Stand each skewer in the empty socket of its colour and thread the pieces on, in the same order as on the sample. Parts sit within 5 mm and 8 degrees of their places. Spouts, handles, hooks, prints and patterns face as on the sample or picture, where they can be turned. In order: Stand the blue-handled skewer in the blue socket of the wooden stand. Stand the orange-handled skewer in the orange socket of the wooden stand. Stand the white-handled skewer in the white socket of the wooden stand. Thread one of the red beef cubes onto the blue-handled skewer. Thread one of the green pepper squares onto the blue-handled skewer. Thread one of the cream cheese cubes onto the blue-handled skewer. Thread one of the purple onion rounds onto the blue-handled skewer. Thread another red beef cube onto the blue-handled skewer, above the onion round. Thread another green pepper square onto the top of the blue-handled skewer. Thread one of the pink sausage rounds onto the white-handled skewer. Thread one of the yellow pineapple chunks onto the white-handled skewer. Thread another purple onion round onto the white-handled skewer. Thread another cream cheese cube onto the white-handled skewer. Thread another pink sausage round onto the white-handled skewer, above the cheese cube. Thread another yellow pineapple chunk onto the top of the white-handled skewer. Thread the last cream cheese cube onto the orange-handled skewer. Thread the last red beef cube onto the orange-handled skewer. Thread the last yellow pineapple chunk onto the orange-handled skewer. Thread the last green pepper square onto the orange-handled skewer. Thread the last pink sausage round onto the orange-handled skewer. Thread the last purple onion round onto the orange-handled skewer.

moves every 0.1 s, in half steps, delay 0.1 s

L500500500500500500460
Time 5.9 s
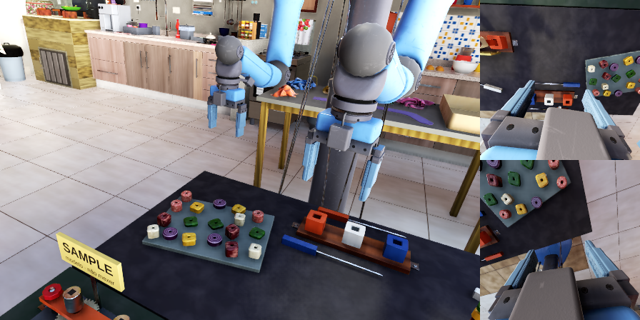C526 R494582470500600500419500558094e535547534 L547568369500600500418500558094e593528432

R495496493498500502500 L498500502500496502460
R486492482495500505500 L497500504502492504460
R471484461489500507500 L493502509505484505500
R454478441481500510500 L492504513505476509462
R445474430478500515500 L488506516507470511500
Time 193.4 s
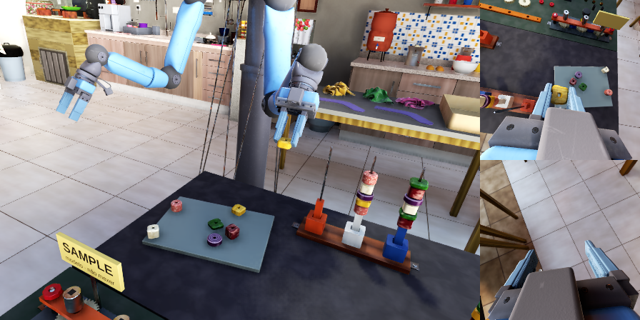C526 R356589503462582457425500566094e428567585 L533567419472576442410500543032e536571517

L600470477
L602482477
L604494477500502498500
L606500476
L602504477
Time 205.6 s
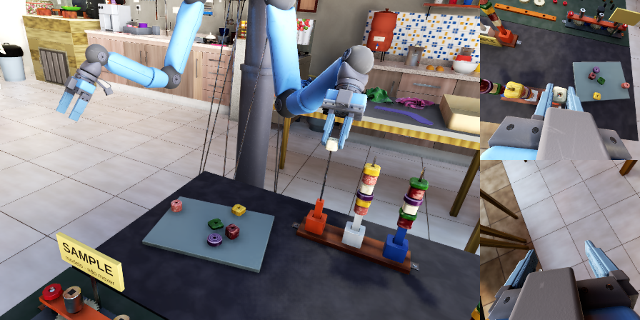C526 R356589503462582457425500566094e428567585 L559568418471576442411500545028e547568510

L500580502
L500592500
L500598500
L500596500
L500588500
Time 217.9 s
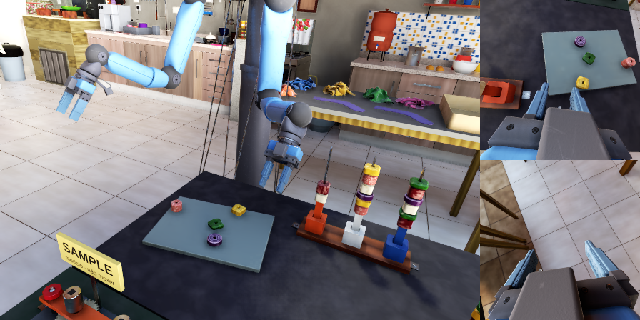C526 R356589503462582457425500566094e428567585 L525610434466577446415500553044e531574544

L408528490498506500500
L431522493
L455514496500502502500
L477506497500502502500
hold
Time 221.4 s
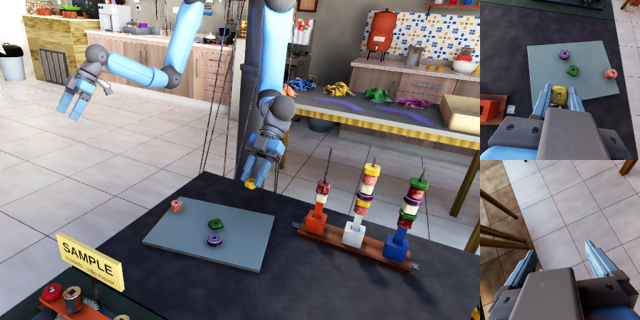C526 R356589503462582457425500566094e428567585 L515601430465576446416500554032e532574540

L564414482502496500500
L564412482500496500500
L564412484500494500500
L564414484500494500500
L570420481500496500500
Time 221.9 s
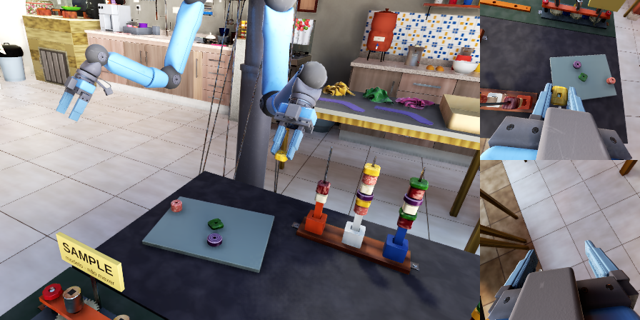C526 R356589503462582457425500566094e428567585 L533577425468577445414500550032e535573526

L576428480500496500500
L584444479500494500500
L586462477500492500500
L570480481
L547494488500496500500
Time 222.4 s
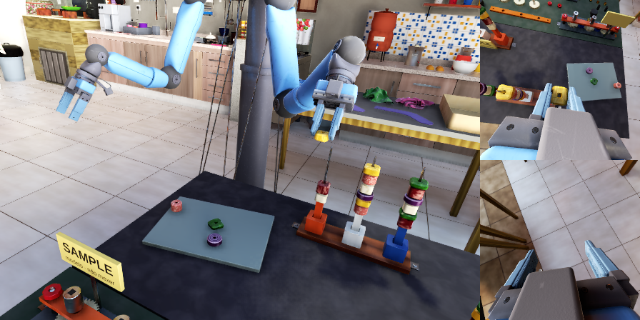C526 R356589503462582457425500566094e428567585 L554562419470577443411500546032e545568510

L524500495
hold
hold
L500500500
hold
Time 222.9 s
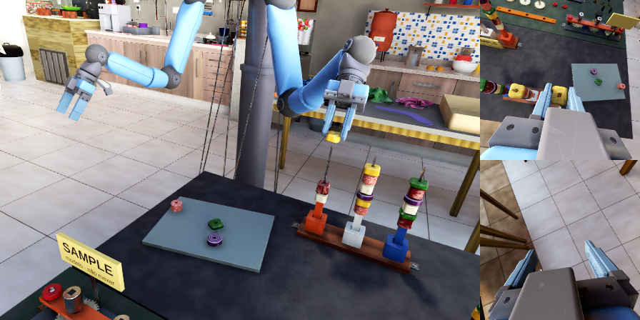C526 R356589503462582457425500566094e428567585 L559562418471577443410500545032e548567507

L502512500500500498500
L500522502
L498526502
L500528502
L500538500
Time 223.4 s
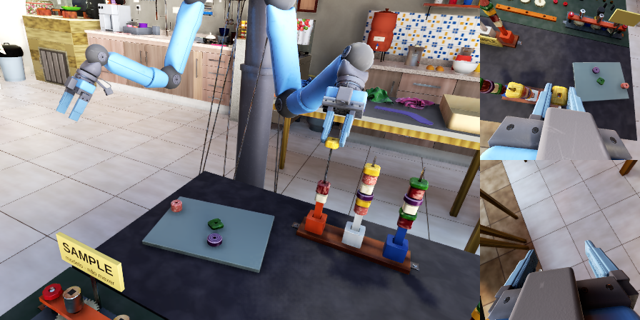C526 R356589503462582457425500566094e428567585 L559566418472577442411500545032e547568510

L500552500
L500570500
L500582500
L500580500
L500570500
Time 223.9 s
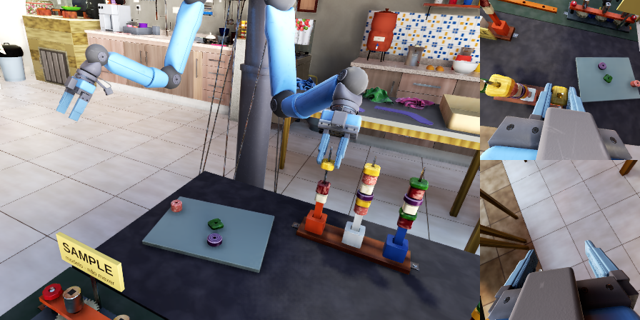C526 R356589503462582457425500566094e428567585 L559582418472577442411501545032e544570516

L500552500
L500536502
L500520500
L500508500500500500500
hold
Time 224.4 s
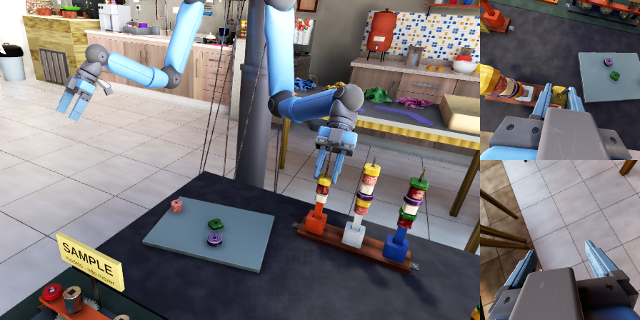C526 R356589503462582457425500566094e428567585 L559591418472576442411501545032e542571520

hold
L500508498502500500514
hold
hold
hold
hold
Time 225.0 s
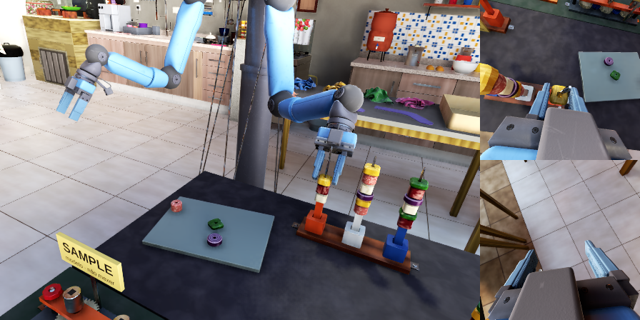C526 R356589503462582457425500566094e428567585 L559592418472577442411500545045e542571520

hold
L501496504
L506494517
L514492534
L522490558500502500500
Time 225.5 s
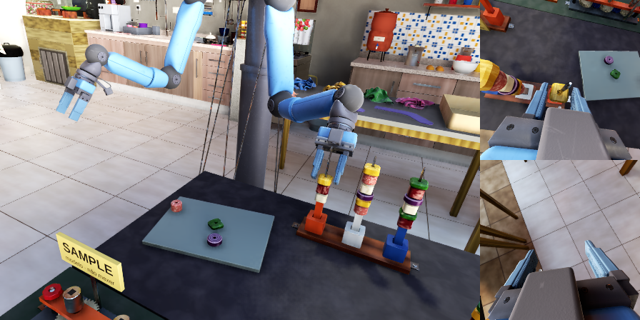C526 R356589503462582457425500566094e428567585 L560592420472577442411501545046e542571521

L520492576500504500500
L494506575502510500500
L461524561502516500500
L429534531502520500500
L407538500502522498500
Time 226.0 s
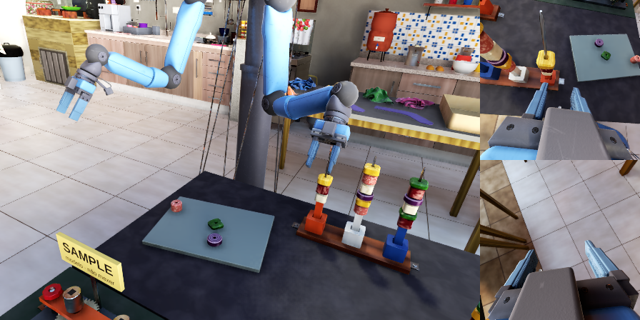C526 R356589503462582457425500566094e428567585 L557594438467577446415500552046e537574532

L400538477502522498500
L401534466502520500500
L402530462502518500500
L404530462500518502500
L404530462498518502500
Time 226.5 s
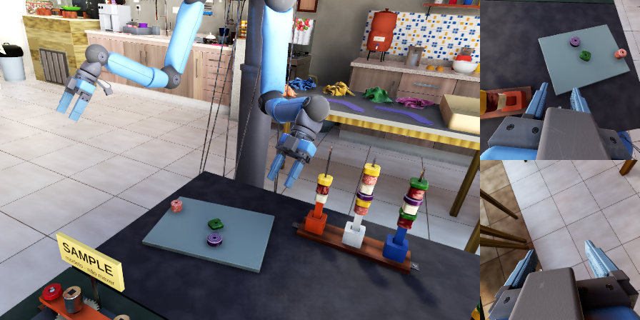C526 R356589503462582457425500566094e428567585 L530603431458579454427500568046e534574534

L402530462498518502500
L402530462498518502500
L404530462498518502500
L407530464498518502500
L413526465498516502500
